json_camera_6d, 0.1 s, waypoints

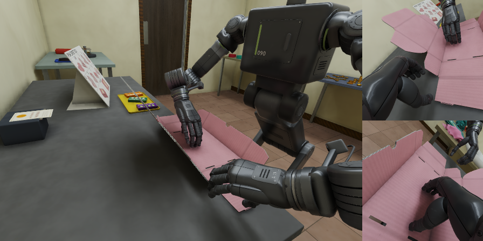R 34 60 684, -6 91 42, 49 39 -78, 87, tips 16 -4 124, 21 97 126, 4 99 124, -12 99 121, -28 99 105. L 113 157 397, -20 68 71, 80 53 -29, 51, tips 15 -14 124, 21 -80 125, 4 -80 125, -12 -81 122, -28 -83 109. Base. Camera 1143, 5 -90 -43
{"right": {"position": [0.034, 0.060, 0.684], "rotation": [0.868, -0.161, 0.469, 0.493, 0.390, -0.778], "gripper": 0.087, "thumb": [0.016, -0.004, 0.124], "index": [0.021, 0.097, 0.126], "middle": [0.004, 0.099, 0.124], "ring": [-0.012, 0.099, 0.121], "little": [-0.028, 0.099, 0.105]}, "left": {"position": [0.113, 0.157, 0.397], "rotation": [0.570, -0.506, 0.647, 0.797, 0.532, -0.286], "gripper": 0.051, "thumb": [0.015, -0.014, 0.124], "index": [0.021, -0.080, 0.125], "middle": [0.004, -0.080, 0.125], "ring": [-0.012, -0.081, 0.122], "little": [-0.028, -0.083, 0.109]}, "base": [0.000, 0.000, 0.000]}

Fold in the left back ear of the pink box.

{"right": {"position": [0.033, 0.067, 0.692], "rotation": [0.869, -0.169, 0.465, 0.492, 0.402, -0.772], "gripper": 0.086, "thumb": [0.015, -0.002, 0.125], "index": [0.021, 0.097, 0.126], "middle": [0.004, 0.098, 0.126], "ring": [-0.012, 0.099, 0.121], "little": [-0.028, 0.099, 0.105]}, "left": {"position": [0.088, 0.167, 0.400], "rotation": [0.555, -0.515, 0.653, 0.808, 0.519, -0.278], "gripper": 0.051, "thumb": [0.015, -0.013, 0.124], "index": [0.021, -0.079, 0.125], "middle": [0.004, -0.080, 0.125], "ring": [-0.012, -0.082, 0.122], "little": [-0.028, -0.084, 0.110]}, "base": [-0.001, 0.000, 0.000]}
